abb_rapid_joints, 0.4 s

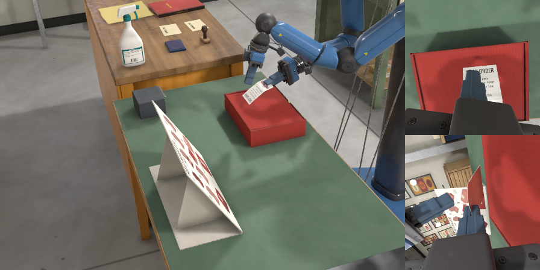R joints -21 -25 126 -37 -34 131, 481 -142 151, 96 1 -27, -27 5 -96, 0. L joints -40 38 83 -9 -105 8, 567 -144 186, 30 -6 -95, -45 -89 -9, 0. Torso joints 664. Base. Camera 1460 1325 1094, -35 -75 -55, -89 46 -6
T_ROB_R: MoveAbsJ [-21.2,-24.7,126.3,-37.5,-34.1,131.0], vmax, fine, tool0;
T_ROB_R: g_MoveTo 0.2;
T_ROB_L: MoveAbsJ [-39.5,38.4,82.6,-8.7,-105.3,8.3], vmax, fine, tool0;
T_ROB_L: g_MoveTo 0.0;
Set_torso [664.2];
Set_base [0.0,0.0,0.0];

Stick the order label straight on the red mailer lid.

T_ROB_R: MoveAbsJ [-23.0,-25.1,126.4,-40.0,-35.0,133.7], vmax, fine, tool0;
T_ROB_R: g_MoveTo 0.3;
T_ROB_L: MoveAbsJ [-39.8,38.7,82.5,-8.6,-105.9,8.4], vmax, fine, tool0;
Set_base [0.1,-0.1,0.0];
